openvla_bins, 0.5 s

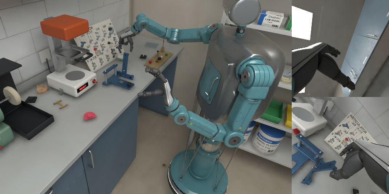R -132 -323 1401, -5 80 60, -89 -31 34, 41, tips 15 9 124, 15 86 126, 6 44 75. L -7 -58 853, -96 -22 -17, -28 82 50, 96, tips 15 12 123, 21 -106 124, 4 -106 125. Base. Camera 1703, 6 -80 -60

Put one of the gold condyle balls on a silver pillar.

127 139 137 128 128 128 70 128 134 128 128 119 127 128 128 127 128 128 128 128 128 128 255 128 128 128 128 128 128 128 128 128 128 128 128
